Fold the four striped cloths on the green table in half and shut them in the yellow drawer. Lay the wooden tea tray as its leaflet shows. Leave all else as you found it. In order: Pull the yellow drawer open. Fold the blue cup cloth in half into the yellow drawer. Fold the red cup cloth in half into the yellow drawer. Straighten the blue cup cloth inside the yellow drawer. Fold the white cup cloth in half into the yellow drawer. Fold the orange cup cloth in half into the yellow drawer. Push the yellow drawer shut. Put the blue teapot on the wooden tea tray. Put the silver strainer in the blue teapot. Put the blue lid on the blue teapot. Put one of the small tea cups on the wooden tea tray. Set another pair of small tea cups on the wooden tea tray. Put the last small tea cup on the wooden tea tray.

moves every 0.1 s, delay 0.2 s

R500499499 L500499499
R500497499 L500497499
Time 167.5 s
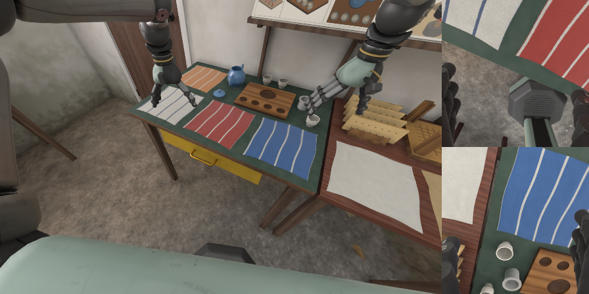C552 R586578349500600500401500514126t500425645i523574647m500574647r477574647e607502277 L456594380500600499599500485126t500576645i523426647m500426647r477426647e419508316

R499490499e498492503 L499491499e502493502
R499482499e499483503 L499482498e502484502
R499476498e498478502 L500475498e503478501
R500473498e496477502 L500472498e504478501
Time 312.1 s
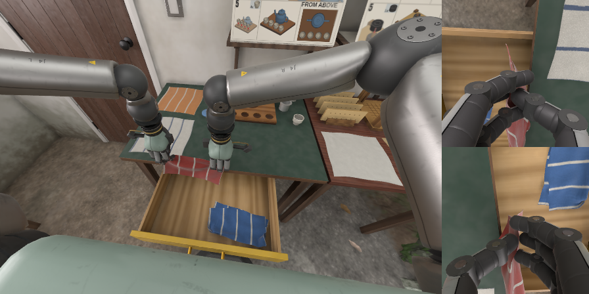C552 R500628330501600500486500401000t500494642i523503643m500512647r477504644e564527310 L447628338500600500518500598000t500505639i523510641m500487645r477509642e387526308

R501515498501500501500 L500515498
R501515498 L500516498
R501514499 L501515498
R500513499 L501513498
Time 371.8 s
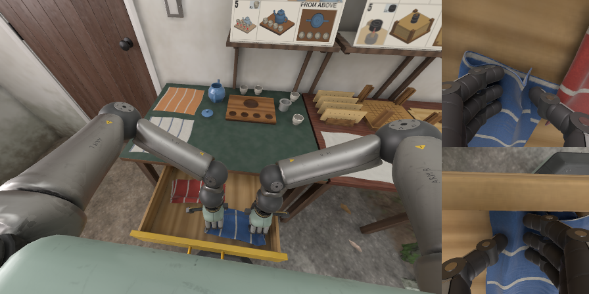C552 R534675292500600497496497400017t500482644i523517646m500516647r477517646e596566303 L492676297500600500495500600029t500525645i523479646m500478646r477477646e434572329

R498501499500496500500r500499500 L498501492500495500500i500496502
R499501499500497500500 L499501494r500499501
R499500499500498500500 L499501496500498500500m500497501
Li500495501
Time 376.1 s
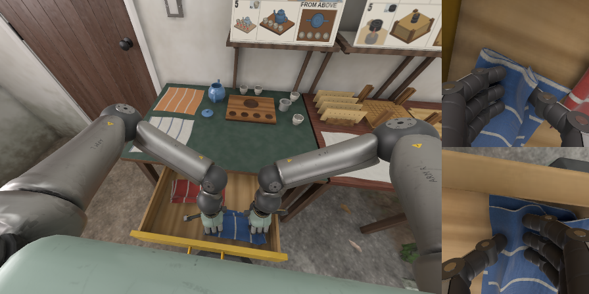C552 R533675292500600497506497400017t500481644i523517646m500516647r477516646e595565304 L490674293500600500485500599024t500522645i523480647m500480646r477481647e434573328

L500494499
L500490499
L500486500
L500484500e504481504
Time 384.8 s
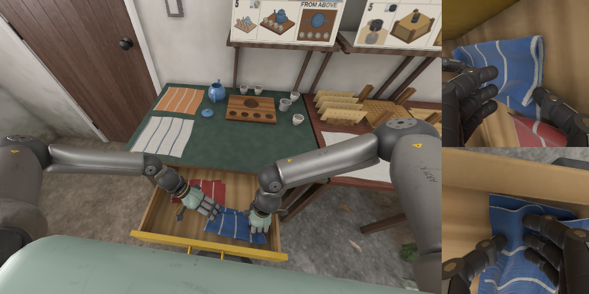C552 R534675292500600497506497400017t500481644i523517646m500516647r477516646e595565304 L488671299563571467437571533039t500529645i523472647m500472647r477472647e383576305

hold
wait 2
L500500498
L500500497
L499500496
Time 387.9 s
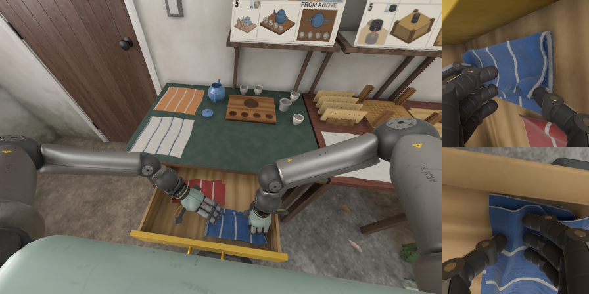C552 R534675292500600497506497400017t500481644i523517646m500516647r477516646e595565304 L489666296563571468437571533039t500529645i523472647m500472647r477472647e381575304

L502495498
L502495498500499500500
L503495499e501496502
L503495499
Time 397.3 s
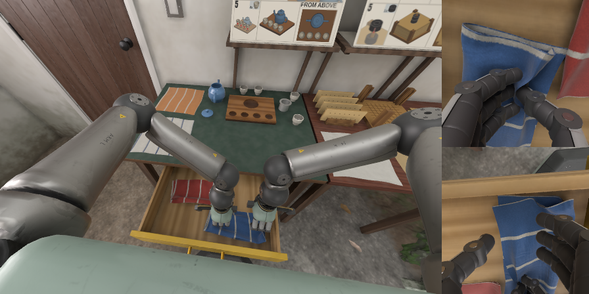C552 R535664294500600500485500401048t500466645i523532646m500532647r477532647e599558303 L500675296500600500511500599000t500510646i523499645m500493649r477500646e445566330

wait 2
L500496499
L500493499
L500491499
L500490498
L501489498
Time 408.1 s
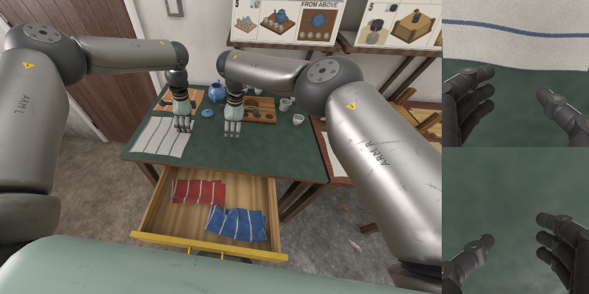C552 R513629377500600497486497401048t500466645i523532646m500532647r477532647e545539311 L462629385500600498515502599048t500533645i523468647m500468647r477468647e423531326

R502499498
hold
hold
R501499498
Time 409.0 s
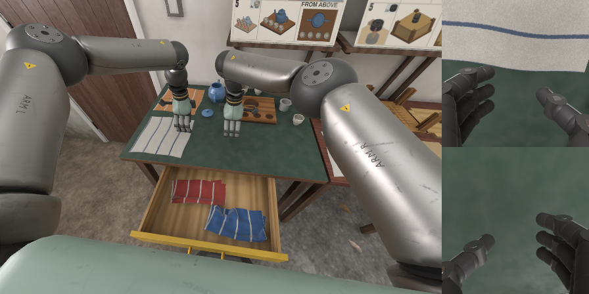C552 R513628377500600497486497401048t500466645i523532646m500532647r477532647e543539311 L461629385500600498515502599048t500533645i523468647m500468647r477468647e423531326

L501499498
hold
B500502500
B500510500
B500522500
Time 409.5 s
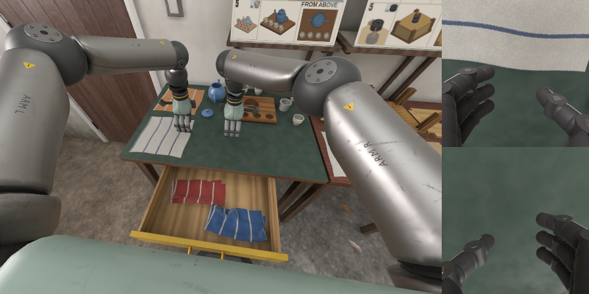C552 R514628377500600497486497401048t500466645i523532646m500532647r477532647e544539311 L462628385500600498515502599048t500533645i523468647m500468647r477468647e423531326

L498500499499500500500 B500535500
R496500498 B500546500
B500554500
B500558501
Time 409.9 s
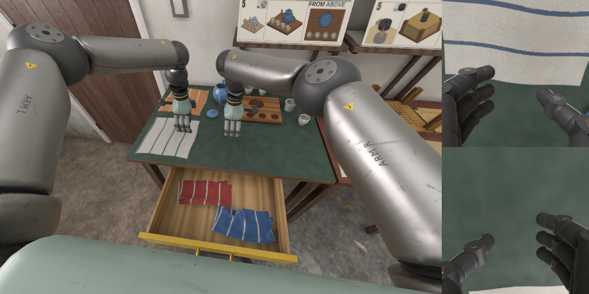C552 R513628377499600497486497401048t500466645i523532646m500532647r477532647e545539311 L461628385499600497515503599048t500533645i523468647m500468647r477468647e425531326

B500560501
B500559500
B500555500
B500548500
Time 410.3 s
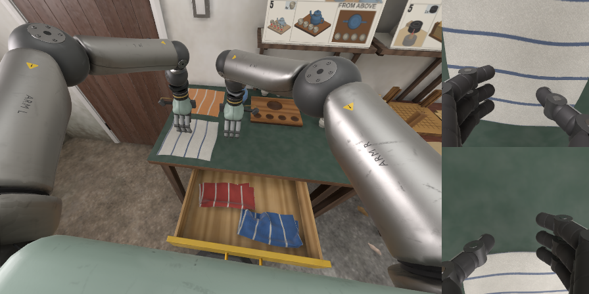C552 R514628377500600497486497401048t500466645i523532646m500532647r477532647e547539311 L462629385499600497515503599048t500533645i523468647m500468647r477468647e427532326

B500538500
B500527500
B500514500
hold
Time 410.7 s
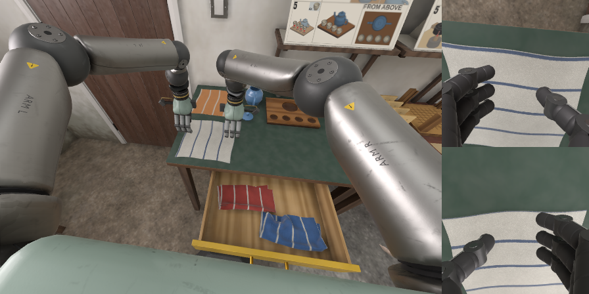C552 R514628377500600497486497401048t500466645i523532646m500532647r477532647e547539311 L463629384500600497515503599048t500533645i523468647m500468647r477468647e427531326

R503499497
hold
hold
hold
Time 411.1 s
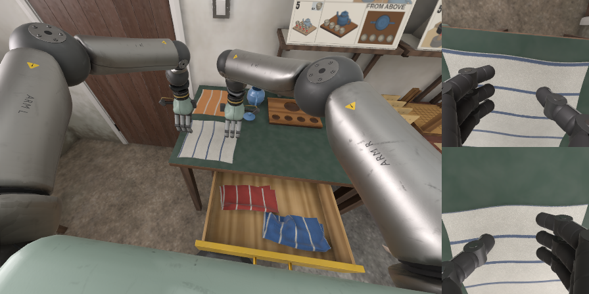C552 R514628377500600497486497401048t500466645i523532646m500532647r477532647e544539312 L462628384499600497515503599048t500533645i523468647m500468647r477468647e424531327

hold
hold
hold
R502504498t500498500i500502500m500502500r500502500 L501503498t500501500i500499500m500499500r500499500
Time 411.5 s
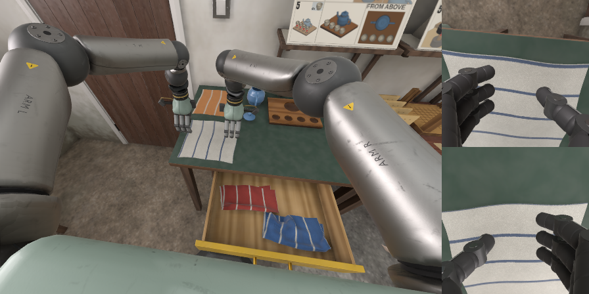C552 R514628377500600497486497401048t500466645i523532646m500532647r477532647e544539311 L462629385499600497515503599048t500533645i523468647m500468647r477468647e424532326

R502509498t500495500i500505500m500505500r500505500 L500508497t500505500i500495500m500495500r500495500
R502512498 L499513497
R502514498 L499514497
R502516497 L500515497
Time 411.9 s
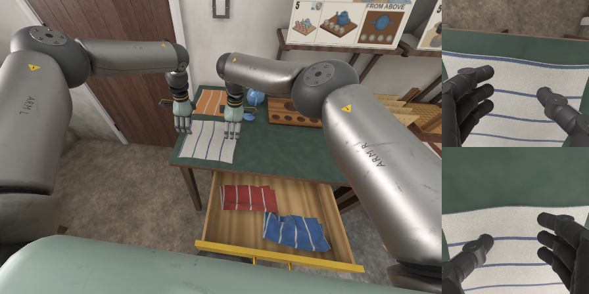C552 R514631377500600497486497401052t500464645i523534646m500534647r477534647e544540312 L461631384499600497515503599051t500535645i523466647m500466647r477466647e424533327

R502516497 L501515497
R502515498 L501515498
R501514498 L500514498
R501512498 L500512499
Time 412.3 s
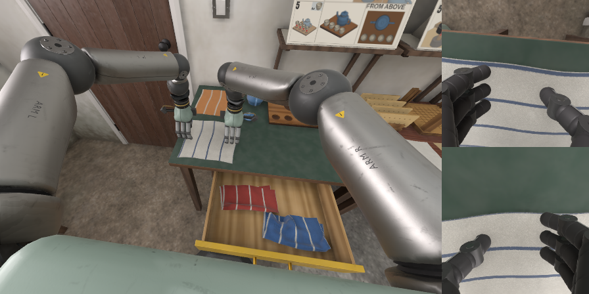C552 R514638377500600497486497401057t500462645i523536646m500536647r477537646e544544312 L461638383499600497515503599057t500538645i523464647m500464647r477463647e423536327

R501510498 L500510499
R501505498 L501505498
hold
hold
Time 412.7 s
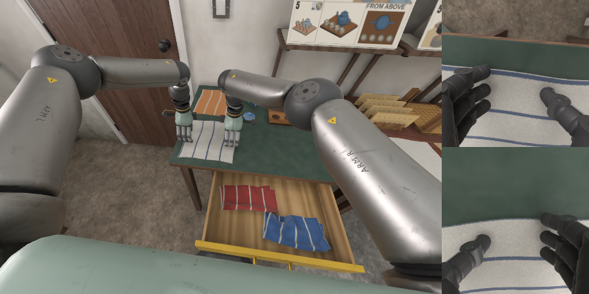C552 R514644377500600497486497401057t500462645i523536646m500536647r477537646e543548312 L461644384499600497515503599057t500538645i523464647m500464647r477463647e424540328

hold
R501500498
R501502497 L501501500
R501504496 L501503500
R501504496 L501504499
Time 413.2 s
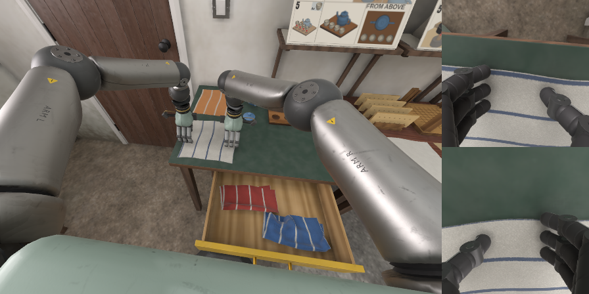C552 R514644377500600497486497401057t500462645i523536646m500536647r477537646e543549312 L461644383499600497515503599057t500538645i523464647m500464647r477463647e424540328

R501505496500500501500 L500504499
L500505499
R501504497 Lt500501500
Rm500501500 L500504499
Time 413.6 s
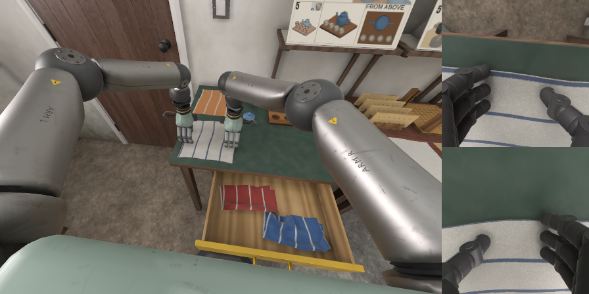C552 R514644378499600499485499401057t500461645i523536646m500536647r477537646e545549313 L461645384500600498515502599057t500538645i523464647m500464647r477463647e424542329

hold
R501505497m500502500 L500503499
Lt500502501
hold
Lt500503501r500500499
Li500500499
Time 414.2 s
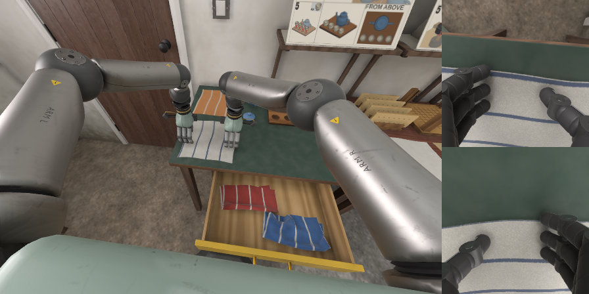C552 R514644378499600499486499401057t500462645i523536646m500537646r477537646e545549313 L461645385500600498515502599057t500538645i523463647m500463647r477463647e424542329

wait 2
R501504497499500500500 L500503499500500500500
Rt500499501 L500504499501500500500t500504501i500500501r500500501
L500503499501500500500
L500503499
Rm500502500 Li500499500
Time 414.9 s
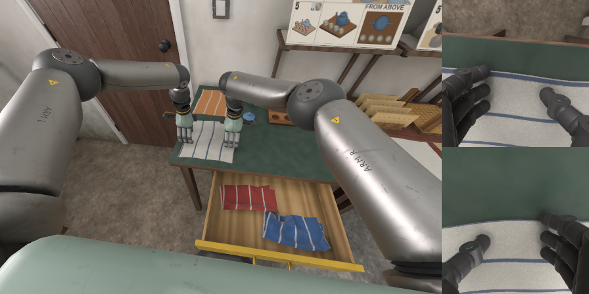C552 R514644378499600499485499401057t500462645i523536646m500537646r477537646e545549313 L461645384500600499515501599057t500538645i523463646m500463646r477463646e423541329

R501504497499500500500m500502501 Lt500503500
hold
Lm500499500r500499500
hold
Lt500503500
Rt500501500i500499500m500499500r500498500 Lt500500499i500501500m500501500r500502500
Rt500505500i500495500m500495500r500495500 Lt500495500i500505500m500505500r500505500
Rt500509500i500492500m500491500r500492500 Lt500491500i500509500m500509500r500509500
Rt500512500i500489500m500488500r500489500 Lt500488500i500512500m500512500r500512500
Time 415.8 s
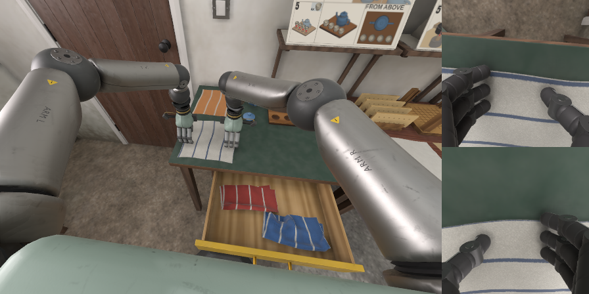C552 R514644378500600499485499401057t500462645i523536646m500536647r477537646e545549313 L461645384500600500515501599058t500539645i523464646m500463646r477463646e423541329

R501505497t500501500i500489500m500496500r500488500 Lt500500499i500512500m500512500r500512500
Rt500505499i500499500r500498500 Lt500502500i500510500m500512500r500512500
Rt500514497i500496499m500492498r500496499 Lt500491498i500503499m500503499r500504499
R501505497t500523494i500493498m500488498r500494498 Lt500481496i500505498m500504498r500507498
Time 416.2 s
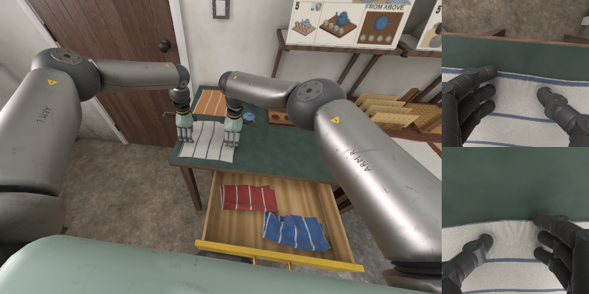C552 R514644378500600499485499401051t500465645i523527646m500533647r477527647e545549313 L461645384500600500515501599045t500534645i523473647m500471647r477470647e423541329

Rt500525493i500491497m500486497r500491497 Lt500473493i500508497m500507497r500511497
Rt500521494i500491498m500487498r500492498 Li500509498m500508498r500513497
Rt500514496i500492499m500486498r500492498 Lt500484495i500509498m500508498r500514497
Ri500493499m500486498r500493499 Lt500490498i500508499m500507499r500513498
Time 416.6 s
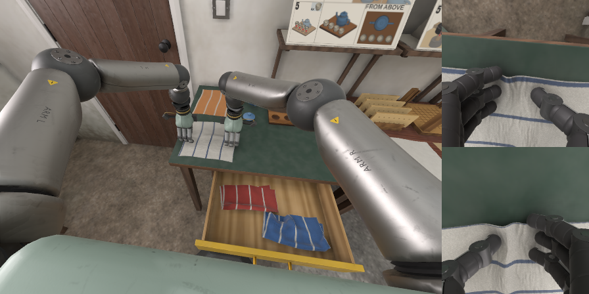C552 R514645377500600498485498401032t500479642i523520645m500529645r477521645e545549313 L461645384500600499515501599028t500523642i523478645m500477645r477471646e423541329

Rt500506499i500494499m500485498r500493499 Lt500511506i500495502m500495503r500496502
Rt500503500i500496500r500495500 Li500494503m500496503r500495503
Rt500499502i500498501m500490499r500498501 Li500495503m500495503r500495503
Rt500496503i500501502m500491500r500501502 Li500496502m500496502
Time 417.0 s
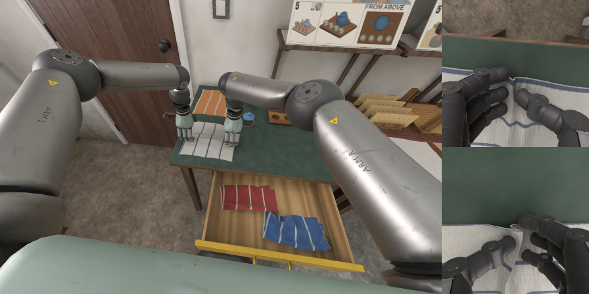C552 R514645377499600497485497401014t500492638i523512643m500524645r477512643e544549313 L461646384500600499515501599007t500509639i523484644m500484644r477484644e423542329

Rt500494504i500502502m500493500r500502502 Lt500505502i500497502m500496502r500498502
R501500499500500500500 L501500500t500505502i500496502m500496502
Rt500497502i500500501m500492500 Lt500505502m500496502r500497502
Rt500499501i500499500r500499500 Lt500505501m500496501r500497501
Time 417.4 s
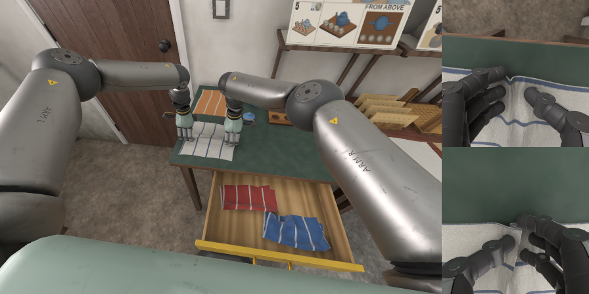C552 R514645377499600497485497401015t500490641i523511645m500523646r477511645e544549313 L461645385500600500515500599020t500519644i523481646m500481646r477481646e423541329

Rm500494500 Lm500497501
Rt500501500i500498500m500493499 L500501498r500498500
Rt500500501i500499500m500494499
Rt500502500i500498500m500493499r500499500 Lt500498500i500503500m500503500r500503500
